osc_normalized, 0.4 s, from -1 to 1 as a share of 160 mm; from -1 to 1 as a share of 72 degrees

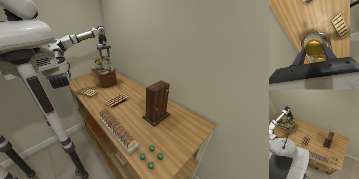R 711 208 1116, 0 0 -100, -97 23 0, 57. Base. Camera 73 -778 1456, 61 60 -53, 68 -73 -4

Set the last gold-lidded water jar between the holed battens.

[0.061, 0.178, -0.091, 0.000, 0.000, 0.000, 0.14, 0.000, 0.000, 0.000]
